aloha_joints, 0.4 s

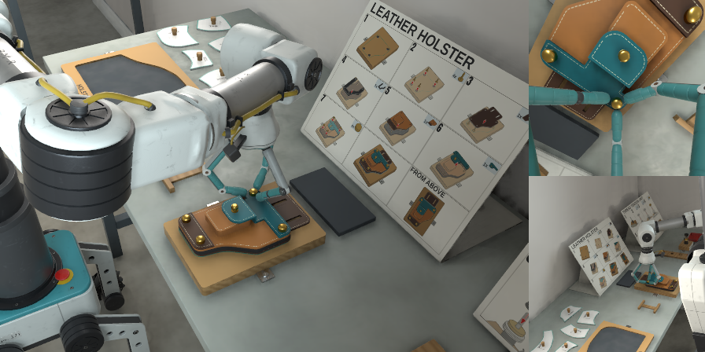R joints 78 83 -81 111 -96 81 109, 427 -384 18, -1 0 -100, -17 99 0, 22, tips 0 -17 167, 15 9 167, -15 9 168. Torso joints 248. Base. Camera 91 -1044 704, 36 67 -64, 88 -47 0
[1.353, 1.444, -1.412, 1.946, -1.683, 1.415, 1.911, 0.12, 0.000, -0.017, 0.167, 0.015, 0.009, 0.167, -0.015, 0.009, 0.168, 0.248, 0.000, 0.000, 0.000]

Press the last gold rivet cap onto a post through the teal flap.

[1.352, 1.444, -1.413, 1.945, -1.683, 1.414, 1.910, 0.05, 0.000, -0.010, 0.167, 0.009, 0.005, 0.167, -0.008, 0.005, 0.168, 0.248, 0.000, 0.000, 0.000]
